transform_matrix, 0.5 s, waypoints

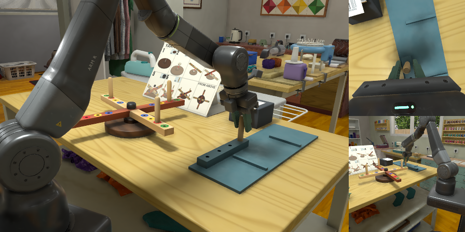R 578 -339 1063, 30 -17 -94, -50 -87 0, 33. Base. Camera -309 -486 1399, 87 37 -33, 40 -92 2
matrix: 0.815 -0.498 0.296 0.578 -0.468 -0.867 -0.169 -0.339 0.341 0.000 -0.940 1.063; gripper: 0.033
base: 0.000 0.000 0.000

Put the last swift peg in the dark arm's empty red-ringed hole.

matrix: 0.816 -0.498 0.295 0.578 -0.468 -0.867 -0.169 -0.338 0.340 0.000 -0.941 1.077; gripper: 0.008
